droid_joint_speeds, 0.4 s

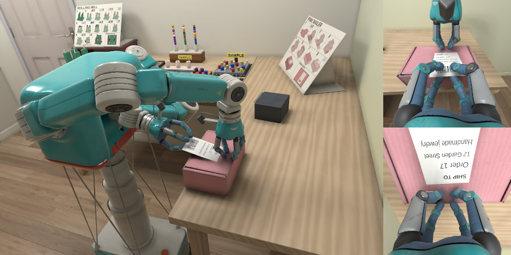R joints 114 31 -112 69 130 -71 6, 537 -95 90, -5 2 -100, 77 64 -3, 21, tips 0 -17 123, 16 0 123, 0 18 124, -17 0 124. L joints 59 -4 -69 113 -22 -114 -155, 397 -84 114, 94 -10 -31, 15 -73 67, 22, tips 0 17 123, 17 0 123, 0 -18 123, -17 0 123. Torso joints 379. Base. Camera 695 -752 609, -33 79 -52, 94 31 -11

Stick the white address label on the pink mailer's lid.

[0.15, 0.08, -0.14, 0.35, -0.17, 0.36, 0.24, 0.75, 0.000, 0.000, 0.000, 0.000, 0.000, 0.000, 0.000, -0.003, -0.002, 0.000, 0.000, 0.000, 0.00, 0.00, 0.00, 0.00, 0.00, 0.00, 0.00, 0.83, 0.000, 0.000, 0.000, 0.000, 0.000, 0.000, 0.000, 0.000, 0.000, 0.000, 0.000, 0.000, 0.000, 0.000, 0.000, 0.000]
